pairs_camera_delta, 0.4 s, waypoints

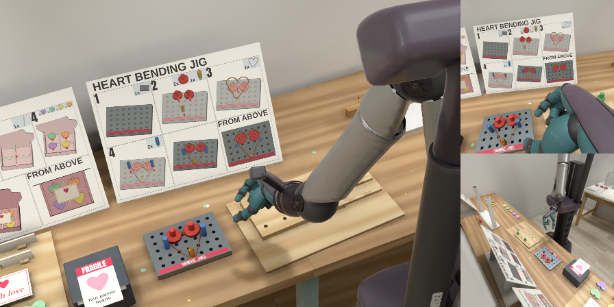R 18 106 1361, -61 54 58, 7 -69 72, 22, tips 14 21 125, 15 72 126, 7 44 74, -10 40 66, -21 40 59. Camera 1197, -8 -72 -69

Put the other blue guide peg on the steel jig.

done
